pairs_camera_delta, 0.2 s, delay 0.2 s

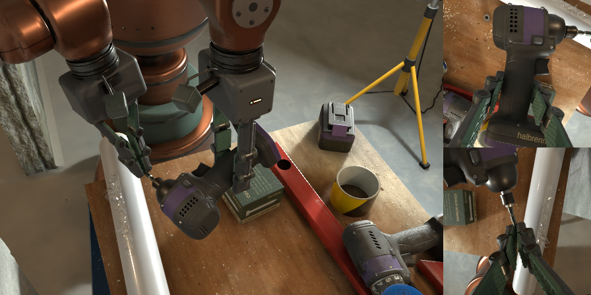R -132 24 710, 18 72 67, -73 55 -39, 3. L 15 31 660, -1 75 67, -50 -58 64, 42. Camera 731, 2 -66 -75

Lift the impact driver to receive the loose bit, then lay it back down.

R: position x=+0 y=-2 z=-1 rotation rx=+1.1 ry=-0.9 rz=+0.9 grip=-3 | L: position x=-1 y=-3 z=-1 rotation rx=+0.0 ry=-0.1 rz=+0.7 grip=-9
